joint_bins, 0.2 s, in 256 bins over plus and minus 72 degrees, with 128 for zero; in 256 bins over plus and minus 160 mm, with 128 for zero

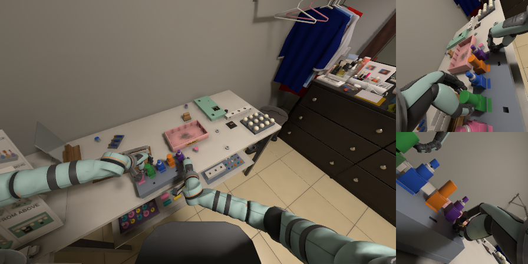R joints 26 8 -67 85 -28 -72 105, 440 61 53, 57 10 -82, 81 14 58, 0, tips 12 41 102, 22 40 104, 3 37 100. L joints 36 72 -64 125 44 -60 80, 390 238 111, -1 0 -100, -96 27 1, 30, tips 13 -18 104, 20 -61 105, 6 -61 105. Torso joints 342. Base. Head 0 45. Camera 92 2 672, 68 0 -73, 0 -100 0

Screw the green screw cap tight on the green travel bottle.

128 128 128 128 128 128 128 0 128 128 128 128 128 128 128 128 128 123 114 135 130 133 82 175 95 128 128 128 128 128 128 128 128 128 128 128 128 128 128 128
